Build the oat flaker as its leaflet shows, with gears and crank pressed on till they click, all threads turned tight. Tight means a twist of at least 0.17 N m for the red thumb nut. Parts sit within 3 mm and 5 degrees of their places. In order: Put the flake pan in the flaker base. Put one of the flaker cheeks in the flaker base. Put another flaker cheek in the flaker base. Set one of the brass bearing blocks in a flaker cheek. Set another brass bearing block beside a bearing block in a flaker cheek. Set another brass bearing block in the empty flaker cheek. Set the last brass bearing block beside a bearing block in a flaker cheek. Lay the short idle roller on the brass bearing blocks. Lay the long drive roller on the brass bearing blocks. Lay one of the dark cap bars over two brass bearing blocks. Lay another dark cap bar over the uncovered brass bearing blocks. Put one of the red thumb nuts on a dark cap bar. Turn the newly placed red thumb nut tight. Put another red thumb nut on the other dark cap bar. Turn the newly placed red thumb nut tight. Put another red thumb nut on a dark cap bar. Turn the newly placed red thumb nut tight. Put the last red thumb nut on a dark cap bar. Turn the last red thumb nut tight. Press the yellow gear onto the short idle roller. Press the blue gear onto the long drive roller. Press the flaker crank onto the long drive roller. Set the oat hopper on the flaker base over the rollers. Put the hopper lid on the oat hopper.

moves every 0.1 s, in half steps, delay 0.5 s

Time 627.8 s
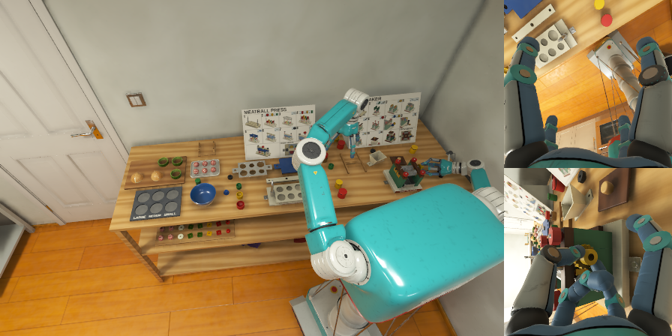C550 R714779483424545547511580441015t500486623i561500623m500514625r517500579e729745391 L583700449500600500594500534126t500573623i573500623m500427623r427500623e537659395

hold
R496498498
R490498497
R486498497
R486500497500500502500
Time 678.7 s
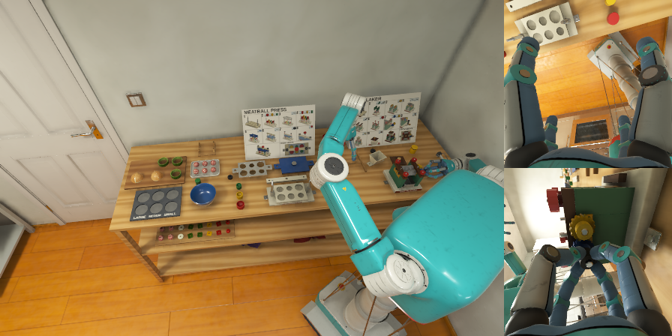C550 R717781477403522491522569431013t500487621i513500622m500513621r487500622e747740418 L579699442499600500582501558126t500573623i573500623m500427623r427500623e549659378

hold
R470500496
R478500498
R486500497
R496498499
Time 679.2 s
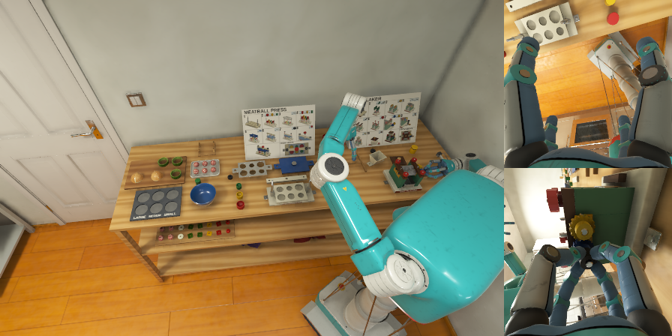C550 R717781477403522491522569431013t500487621i513500622m500513621r487500622e747740418 L579699442499600500582501558126t500573623i573500623m500427623r427500623e549659378

R502498500
R506498499
R510498500
R512498500
hold
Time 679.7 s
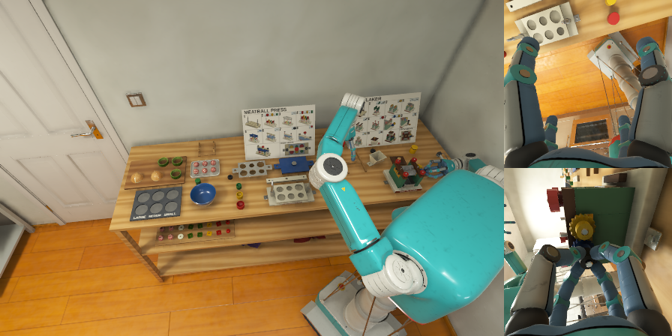C550 R717781477403521491522569431013t500487621i513500622m500513621r487500622e746740419 L578700442500600500582500558126t500573623i573500623m500427623r427500623e549659378

hold
hold
R502498498
R500498500
R498498500
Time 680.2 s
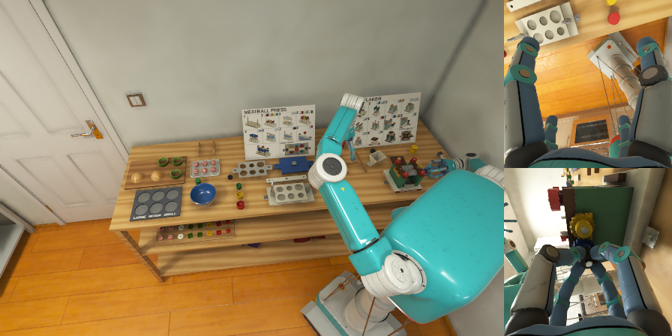C550 R718781477403521490522569431013t500487621i513500622m500513621r487500622e746739421 L578700442500600500582500558126t500573623i573500623m500427623r427500623e549659378

R496498499
hold
hold
R498498498
hold
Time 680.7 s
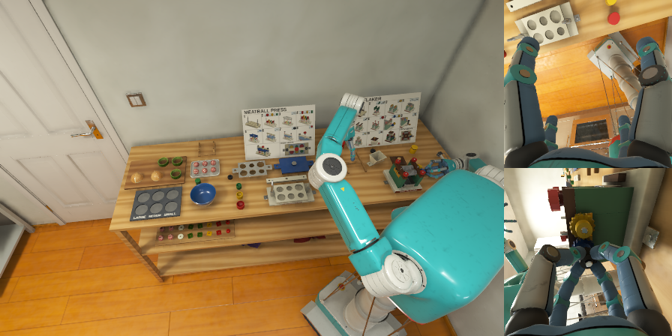C550 R718781477403521490522569431013t500487621i513500622m500513621r487500622e746739421 L578700442500600500582500558126t500573623i573500623m500427623r427500623e549659378

hold
Rt500521486i469500476m500469477r531500477
Rt500508496i488500494m500488494r512500494
Rt500499500i501500500m500501500r499500500
Rt500498500i502500500m500502500r498500500
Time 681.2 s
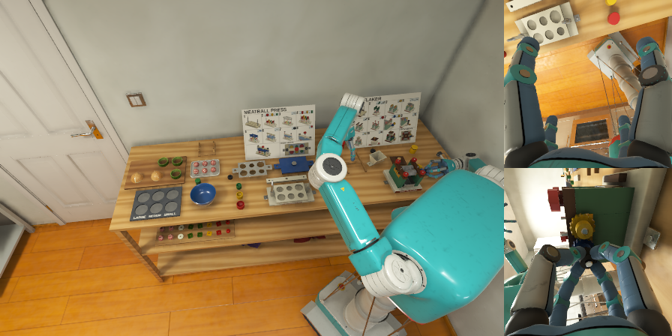C550 R717781477403521490522569431013t500487621i513500622m500513621r487500622e746739420 L578700442500600500582500558126t500573623i573500623m500427623r427500623e549659378

Rt500497500i503500500m500503500r497500500
Rt500497500i503500500m500503500r497500500
Rt500493500i508500500m500507500r493500500
Rt500494501m500507501
Rt500495501
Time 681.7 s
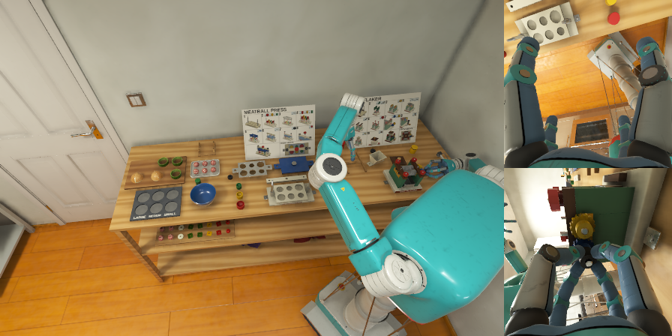C550 R717781477403521490522569431016t500485622i515500623m500515622r485500623e746739420 L578700442500600500582500558126t500573623i573500623m500427623r427500623e549659378

Ri503500501
hold
hold
hold
Rr499500501
